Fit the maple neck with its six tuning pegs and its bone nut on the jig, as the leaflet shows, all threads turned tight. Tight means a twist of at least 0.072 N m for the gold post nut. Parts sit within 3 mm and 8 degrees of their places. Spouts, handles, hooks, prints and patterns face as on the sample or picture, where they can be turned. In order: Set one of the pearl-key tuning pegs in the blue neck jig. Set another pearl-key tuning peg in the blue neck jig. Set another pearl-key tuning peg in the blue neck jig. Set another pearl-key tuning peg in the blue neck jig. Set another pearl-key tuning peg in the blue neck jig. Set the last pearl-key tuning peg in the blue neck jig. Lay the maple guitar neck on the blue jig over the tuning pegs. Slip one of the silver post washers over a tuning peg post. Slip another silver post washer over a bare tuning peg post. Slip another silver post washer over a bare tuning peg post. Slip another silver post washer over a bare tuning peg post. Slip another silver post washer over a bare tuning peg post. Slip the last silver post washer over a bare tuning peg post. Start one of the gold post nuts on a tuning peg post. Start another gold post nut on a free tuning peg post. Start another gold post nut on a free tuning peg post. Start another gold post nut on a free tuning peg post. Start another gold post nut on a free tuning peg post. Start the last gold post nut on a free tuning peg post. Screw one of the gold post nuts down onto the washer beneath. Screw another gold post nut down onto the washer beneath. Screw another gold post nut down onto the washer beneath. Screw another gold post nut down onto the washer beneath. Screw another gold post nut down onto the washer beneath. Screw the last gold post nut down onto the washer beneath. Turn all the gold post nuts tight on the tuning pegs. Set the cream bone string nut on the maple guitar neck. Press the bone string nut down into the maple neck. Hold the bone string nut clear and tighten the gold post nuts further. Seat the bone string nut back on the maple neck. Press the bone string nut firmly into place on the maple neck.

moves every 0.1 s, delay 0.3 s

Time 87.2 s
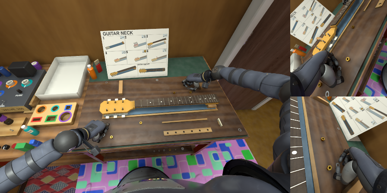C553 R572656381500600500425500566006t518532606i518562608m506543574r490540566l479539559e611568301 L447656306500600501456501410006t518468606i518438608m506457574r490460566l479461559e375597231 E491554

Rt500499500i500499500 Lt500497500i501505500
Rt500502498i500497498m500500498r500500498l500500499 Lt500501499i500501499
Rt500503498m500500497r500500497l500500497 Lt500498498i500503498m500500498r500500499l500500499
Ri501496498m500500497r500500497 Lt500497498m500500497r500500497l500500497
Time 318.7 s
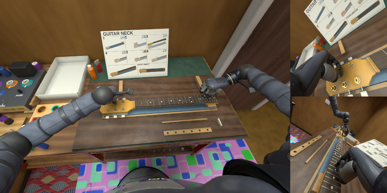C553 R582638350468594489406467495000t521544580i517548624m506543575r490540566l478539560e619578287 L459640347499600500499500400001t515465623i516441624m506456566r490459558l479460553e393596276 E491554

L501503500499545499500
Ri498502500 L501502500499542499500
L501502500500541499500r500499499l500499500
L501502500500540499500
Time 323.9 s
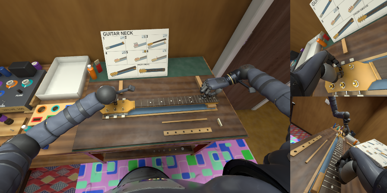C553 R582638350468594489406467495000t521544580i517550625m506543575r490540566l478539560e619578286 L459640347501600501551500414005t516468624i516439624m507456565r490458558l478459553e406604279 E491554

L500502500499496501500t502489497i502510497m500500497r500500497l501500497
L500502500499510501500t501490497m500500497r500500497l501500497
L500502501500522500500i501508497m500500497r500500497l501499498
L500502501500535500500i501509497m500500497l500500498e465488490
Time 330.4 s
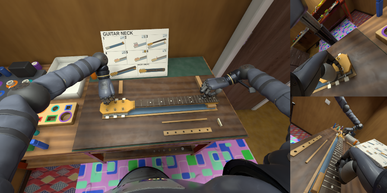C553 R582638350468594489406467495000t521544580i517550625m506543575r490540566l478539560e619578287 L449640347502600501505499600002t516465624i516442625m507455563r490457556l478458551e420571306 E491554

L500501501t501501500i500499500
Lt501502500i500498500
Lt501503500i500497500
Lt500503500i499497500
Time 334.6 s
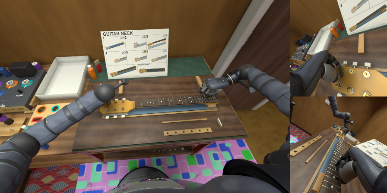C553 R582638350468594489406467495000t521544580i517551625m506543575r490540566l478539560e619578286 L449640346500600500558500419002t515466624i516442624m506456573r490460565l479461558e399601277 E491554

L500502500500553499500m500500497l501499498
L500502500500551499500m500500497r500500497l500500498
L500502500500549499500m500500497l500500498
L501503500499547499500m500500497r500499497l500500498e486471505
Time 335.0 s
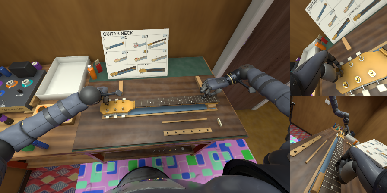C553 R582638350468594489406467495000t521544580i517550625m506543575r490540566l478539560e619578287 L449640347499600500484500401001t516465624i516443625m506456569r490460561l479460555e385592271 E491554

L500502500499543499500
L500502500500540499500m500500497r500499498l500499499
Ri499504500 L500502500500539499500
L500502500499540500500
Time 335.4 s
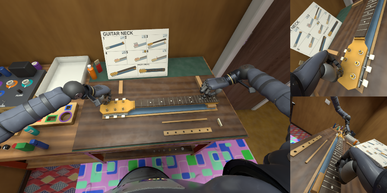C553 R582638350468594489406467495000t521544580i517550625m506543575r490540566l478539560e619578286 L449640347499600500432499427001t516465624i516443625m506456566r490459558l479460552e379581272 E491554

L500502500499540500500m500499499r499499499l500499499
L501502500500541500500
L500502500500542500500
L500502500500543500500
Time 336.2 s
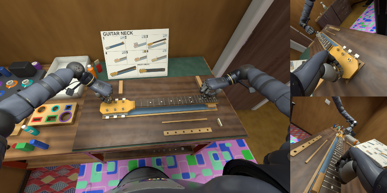C553 R582638350468594489406467495000t521544580i517550625m506543575r490540566l478539560e619578286 L449640347501600500412501547001t516465624i516442625m507455563r490458556l478458551e396581290 E491554

L500502500500553501500
L499502500500553501500
L499502500500554501500e529490514
L499502500500552500500
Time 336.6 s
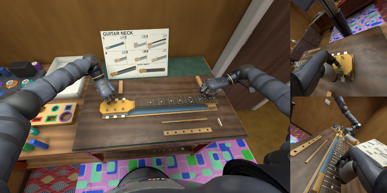C553 R582638350468594489406467495000t521544580i517550625m506543575r490540566l478539560e619578286 L449640346501600500461500592002t516465624i516443625m507455563r490458556l478458551e412575302 E491554

L500502500500542500500e510489506
L500502500500529500500t499493498i501508498r500499500
L499502501500515500500t500498499i500502499r500499500
Lt500501500i500499500r500501500
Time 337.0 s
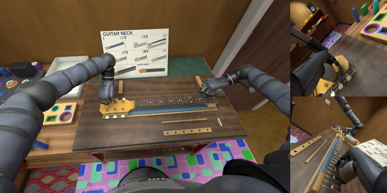C553 R582638350467594489406467495000t521544580i517551625m506543575r490540566l478539560e619578286 L449640346500600500532500595002t516465624i516443625m507455563r490458556l478458551e421571306 E491554

L500502501t500502500i500497500r500501500
Lt500503500i499496500
hold
Lt500501500
L500501500500497500500
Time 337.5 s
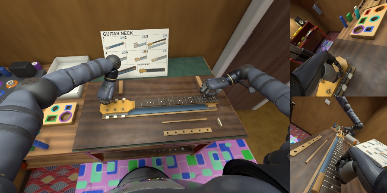C553 R582638350468594489406467495000t521544580i517550625m506543575r490540566l478539560e619578286 L449640346500600500544500590005t516467624i516441625m507455563r490458556l478458551e422570307 E491554

L500501500500487500500i499498500
L500501500500475500500i500498500
L500502501500462500500t500501500m500502503r500500503l500501503e492504496
L500502501500452500500i500499500m500501503r500501504
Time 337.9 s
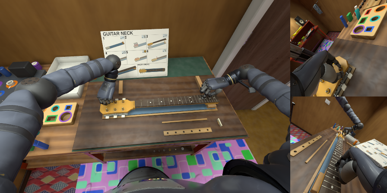C553 R582638350468594489406467495000t521544580i517550625m506543575r490540566l478539560e619578286 L449640346500600500540500591008t516469624i515438625m507455563r490458556l478458551e422571307 E491554

L500501501500447500500m500501507
L500502500500446500500i500499501l501502503e464508482
L500502500500447500500m500500505r500500502l501502503
L500502501501448500500i499499501
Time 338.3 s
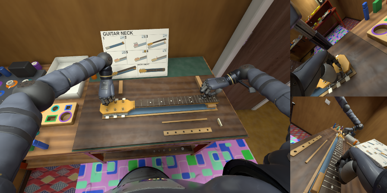C553 R582638350467594489406467495000t521544580i517550625m506543575r490540566l478539560e619578286 L449640346500600500472500596008t515470624i515437625m507456567r490459560l478459554e415574304 E491554

L500502501501450499500i499498500r500500502e457507469
L500502500501451499500r500500502l500499501
L500502500500454500500i499498500
L500502500500457500500e469499470
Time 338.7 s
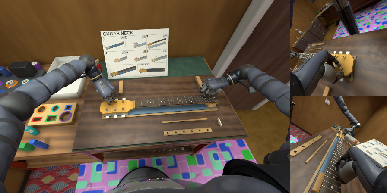C553 R582638350468594489406467495000t521544580i517550625m506543575r490540566l478539560e619578287 L449640347499600500413500549008t516470624i515437625m507456572r490459562l479461557e398577293 E491554

L500502500501459500500
L500502500501460500500
L500502501500461499500
L500503500500462499500
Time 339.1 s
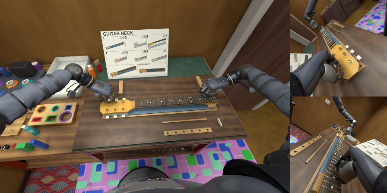C553 R582638350468594489406467495000t521544580i517550625m506543575r490540566l478539560e619578287 L449640347499600500400499493009t516470624i515436625m507456572r490459564l478460557e384577281 E491554

L501503500500462500500e492505485
L501503500500462500500e499522484
L500502501500458500500e507537482
L498502501500454501500
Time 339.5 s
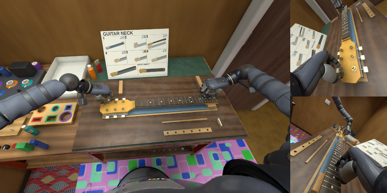C553 R582638350468594489406467495000t521544580i517550625m506543575r490540566l478539560e619578287 L449640347500600500420500441009t516470624i515436625m507456572r490459564l478460557e378576274 E491554

L499502501500450501500
Ri499505501 L499502501500447501500m500500501r500500501l501500501
L500502501500446500500i500501500
L500502501500446501500i500502500m499500502r500500502l500501502
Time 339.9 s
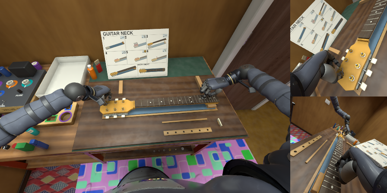C553 R582638350468594489406467495000t521544580i517550625m506543575r490540566l478539560e619578287 L449640347500600500470500405009t515470624i515435625m507456572r490459564l478460557e383590269 E491554

L500502500499453501500t500497501i501505500
L500502499499464501500i501505500l500500501
Ri499505501 L500502499499479501500t499496500m500500501
L500503500t500496499i500504499
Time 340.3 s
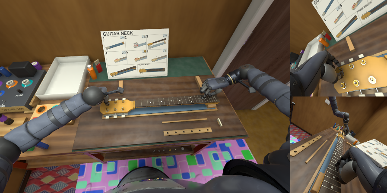C553 R582638350468594489406467495000t521544580i517550625m506543575r490540566l478539560e619578286 L449640347501600501551500414008t515469624i515437626m506456574r490459565l478461559e397601275 E491554

L500503500499507501500t501491497i501509497m500500498r500500498l500500498
L500503500499519501500t502487496i502513496m500500497r500500497l501500497
L500503501499533500500t501488496i502512496m500500497e470485488
L500503501499546500500m500500497r500500497l501499497
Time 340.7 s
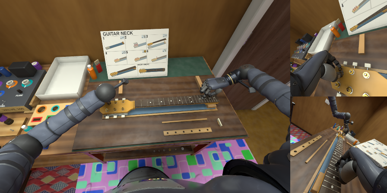C553 R582638350468594489406467495000t521544580i517550625m506543575r490540566l478539560e619578286 L449640347500600501565500424003t515467624i516441625m506456574r490459566l479461560e402603277 E491554

L500503500499552500500m500500497r500500497
L500503500499553499500m500500497l500500498
L500503500500552499500m500500497r500500497l500500498e472470491
L500503500500549499500
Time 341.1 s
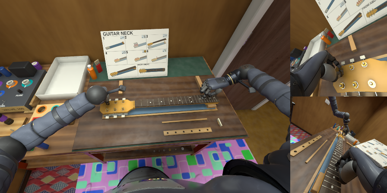C553 R582638350468594489406467495000t521544580i517550625m506543575r490540566l478539560e619578287 L449640347499600500517500402001t516466624i516443625m506456570r490459562l479460556e388595271 E491554

L500503500499545499500i502510496m500500497r500499497l500499498e488472507
L500503500499542499500
L500503500500540499500t499489496m500500497r500499498l500499498
L500503500500540499500
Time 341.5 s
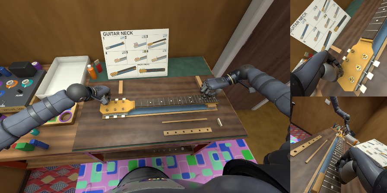C553 R582638350468594489406467495000t521544580i517550625m506543575r490540566l478539560e619578287 L449640347499600500447500415001t516466624i516443625m506456567r490459559l479460553e380583271 E491554

L500503500499540500500
L500503500499541500500t499489497i502511496m500499498r499499499l500499499
L500503500499542500500
L500503500499543500500
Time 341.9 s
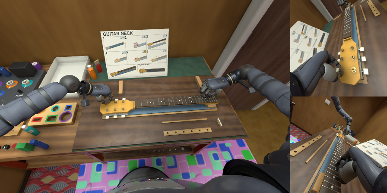C553 R582638350468594489406467495000t521544580i517550625m506543575r490540566l478539560e619578287 L449640347500600501409500459001t516465624i516443625m506456564r490458557l478459551e382581277 E491554

L500503500499544500500
L500503500499547500500
L500503500500550500500e538489535
L500503500500552500500
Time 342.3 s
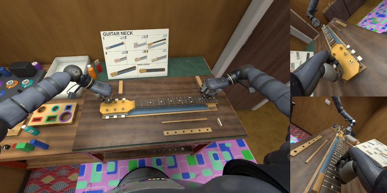C553 R582638350468594489406467495000t521544580i517550625m506543575r490540566l478539560e619578287 L449640347500600500402500519001t516465624i517443625m506455562r489458556l478458551e393581287 E491554

L500503500499553501500e543486530
L500503500499554501500
L500503500500555501500
L500502500500555501500
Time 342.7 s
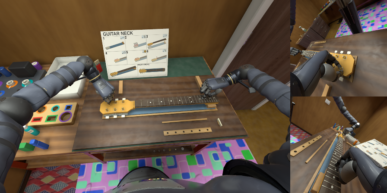C553 R582638350468594489406467495000t521544580i517550625m506543575r490540566l478539560e619578287 L449640347501600501439500580001t516465624i517443625m506455562r489458556l478458551e409576300 E491554

L500502501499550501500e519489509
L500502501499539501500
L500502501499526500500t500494498i501507498e505491504
Lt500499500i500501500
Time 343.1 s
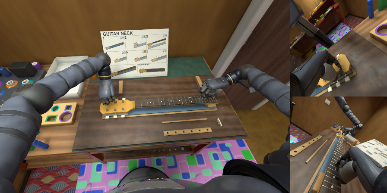C553 R582638350468594489406467495000t521544580i517550625m506543575r490540566l478539560e619578287 L449640346500600501514499599002t515465624i517443625m506455562r489458556l478458551e420572306 E491554

Lt500502500i500499500
L500502500t500503500i500497500
Lt500504500i500497500
Lt500503500
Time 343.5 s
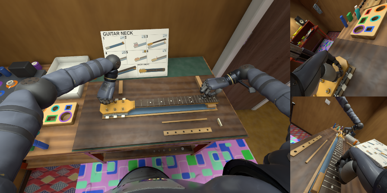C553 R582638350468594489406467495000t521544580i517550625m506543575r490540566l478539560e619578287 L449640346500600500544500590003t516466624i517442625m506455562r489458556l478458551e422570307 E491554

Li500497500
L500502501500494500500i499497500
L500501500500483500500
L500501500500469500500i499498500
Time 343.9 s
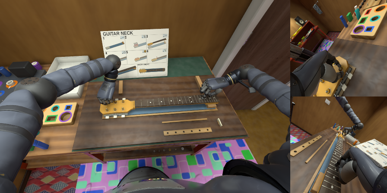C553 R582638350468594489406467495000t521544580i517550625m506543575r490540566l478539560e619578286 L449640346500600500543500590007t515469624i517440625m506455562r489458556l478458551e422570307 E491554

L500502500500455500500m500500502r500501502l500501501
L500502501500446500500t500501500i500499500m500501505r500501504l500501503e478507490
L500502501500442500500i500499501m500501504r500501503
L500502501500442500500
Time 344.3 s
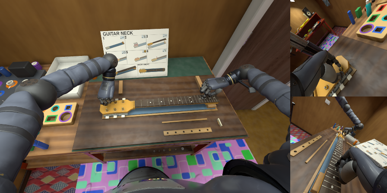C553 R582638350468594489406467495000t521544580i517550625m506543575r490540566l478539560e619578286 L449640346500600500512500599009t515470624i516437625m506455562r489458556l478458551e419573305 E491554

L500502500500444500500i499499501m500500502r500500502l501500502e454509472
L500502500501445500500m500500502
L500502500501447500500m500500502r500500502
L500502501501450499500m500500502l500501501e462503466
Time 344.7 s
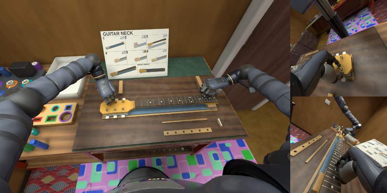C553 R582638350468594489406467495000t521544580i517550625m506543575r490540566l478539560e619578286 L449640347499600500426500568009t515471624i516438625m506456567r490459560l478459554e403576297 E491554

L500503501501453499500i499498500
L500503500500455500500
L500503500500457500500r500500501
L500503500501459500500
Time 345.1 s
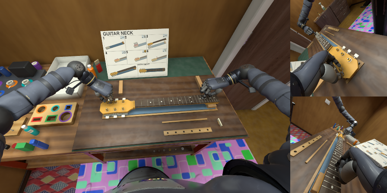C553 R582638350468594489406467495000t521544580i517550625m506543575r490540566l478539560e619578287 L449640347500600500400500508009t515471624i515437625m506456569r490459561l478460555e387578283 E491554

L500503499500461500500i500499501
L500503500500462500500e494512484
L501503500500460501500e503532481
L500503500500457501500e513544481
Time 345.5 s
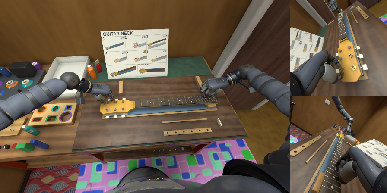C553 R582638350468594489406467495000t521544580i517550625m506543575r490540566l478539560e619579287 L449640347500600500415500448009t515471624i515437625m506456570r490459562l478460556e379576275 E491554

L498503501500452501500
L498503501500446501500
L499503501500443501500
L500502501500442501500t500499501i500503500m500500505r500501504l501501504
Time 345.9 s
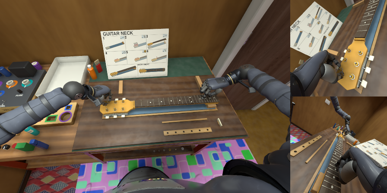C553 R582638350468594489406467495000t521544580i517550625m506543575r490540566l478539560e619578287 L449640346501600500460500409009t515471624i516437626m506456570r490459562l478460556e382591268 E491554

L500502501500449501500t500496500i500506499
L501502500499461502500t500495500
L500503499499477502500t500497499
L500503499499492501500t501494498i501507498m500500499r500500499l500500499
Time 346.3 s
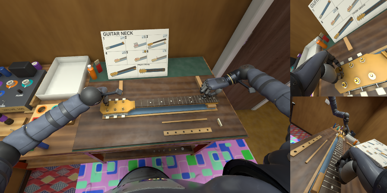C553 R582638350468594489406467495000t521544580i517550625m506543575r490540566l478539560e619578287 L449640347501600501539500408009t515470625i515437626m506456572r490460565l478461558e398603273 E491554

L499503500499508501500t502490497i502511497m500500497r500500497l501500497
L500503500499521500500t501489497i502512496e480491494
L500503500499536500500m500500497r500500497l501499497
L500503500499549500500t500488496m500500497r500500497
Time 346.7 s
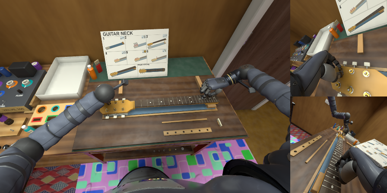C553 R582638350468594489406467495000t521544580i517551625m506543575r490540566l478539560e619578286 L449640347500600500559500419002t515466624i516443625m506456573r490460565l479461558e402605274 E491554

L500503500499556500500m500500497l501499498
L500503499500557500500m500500497r500500497l500500498e466468489
L501503499500554499500
L501503500499550499500t500489497i502511496m500500497r500499497l500500498e480460509
